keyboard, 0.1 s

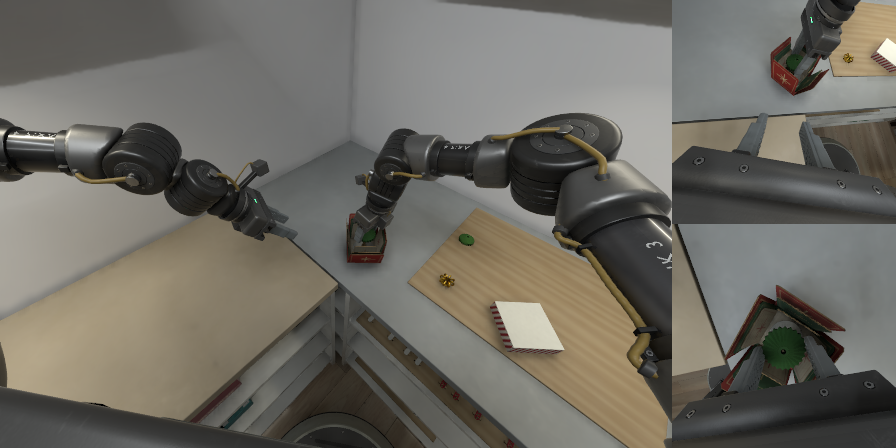R 86 543 482, -14 98 15, 72 0 69, 57. L -113 426 396, 56 77 31, 47 0 -88, 45. Base. Camera 1425, 0 73 69, 100 0 0

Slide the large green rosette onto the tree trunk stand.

R> a1 f7 w1 x3
